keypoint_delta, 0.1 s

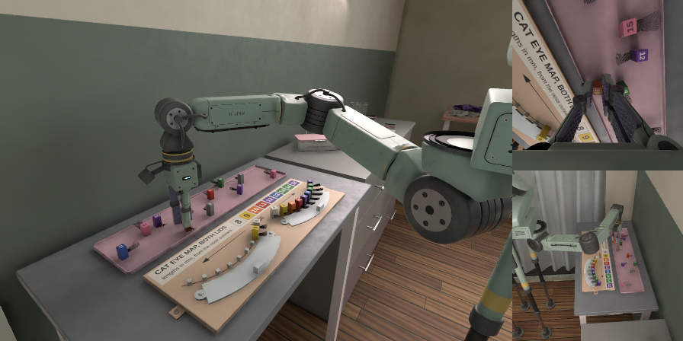R -169 359 568, 0 100 0, -56 0 83, 14. Base. Camera 391, 0 38 92, 100 -1 0

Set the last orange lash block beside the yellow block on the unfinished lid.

R501477499496500506503500496 B500500500
